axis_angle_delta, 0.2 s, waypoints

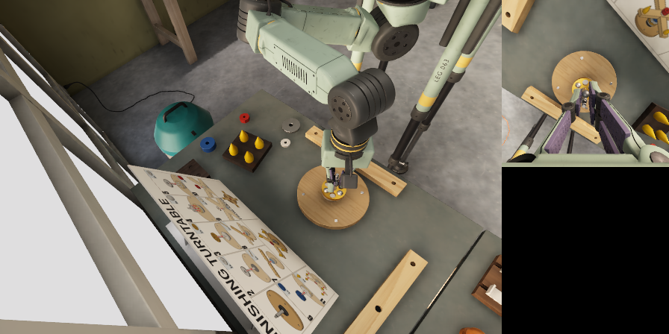R 630 158 120, 0 -1 -100, 64 -77 1, 12. Base. Camera 914 292 661, -27 -47 -84, -73 67 -14

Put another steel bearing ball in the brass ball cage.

position: 0.0 0.0 -3.5; rotation: 0.97 -0.22 -0.13 0.1; gripper: 0.8
base: 0.0 0.0 0.0
